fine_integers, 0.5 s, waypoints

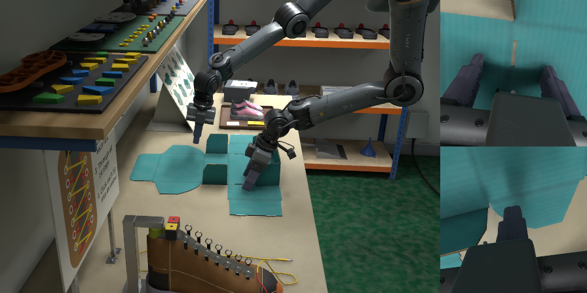R 583 -40 57, 17 2 -99, 98 9 17, 0. L 389 162 19, 37 1 -93, 2 -100 0, 75. Base. Camera 330 1507 739, 10 -91 -41, -99 -12 1
58290,-4039,5660,20335,22351,1916,0,38877,16216,1903,-30795,-346,-5962,7517,0,0,0

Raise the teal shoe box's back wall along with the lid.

55324,-4444,5190,20314,22313,1933,18,37903,16105,582,-30784,-346,-5990,7518,-5,1,-1
